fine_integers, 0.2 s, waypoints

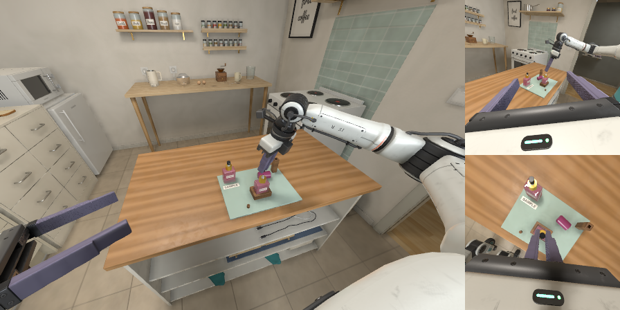R 502 -330 957, 24 7 -97, 29 -96 0, 15. L 401 98 1085, 33 -94 -10, -89 -34 29, 128. Camera 149 -36 1354, 72 -33 -60, -42 -91 0
50215,-32953,95706,-30503,-4448,-3835,1499,40139,9828,108513,16282,-8239,11869,12800

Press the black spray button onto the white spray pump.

49980,-33203,95047,-30500,-4442,-3789,0,40159,9828,108503,16291,-8239,11868,12800
